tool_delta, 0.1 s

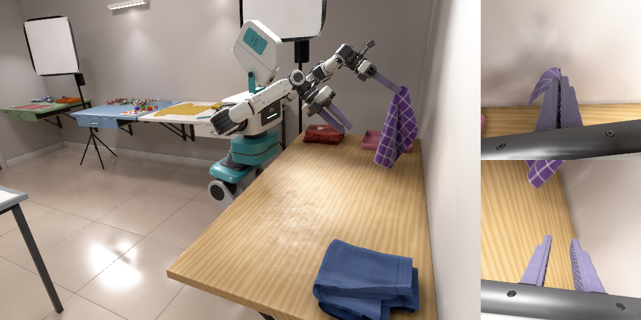R 364 340 1065, 68 71 -17, 43 -58 -69, 30. L 600 237 1178, 67 55 -49, -44 -22 -87, 2. Base. Camera 1369, -3 38 92, 100 8 0

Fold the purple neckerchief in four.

R468499504507503504500 L498512502502500515501 B500500500
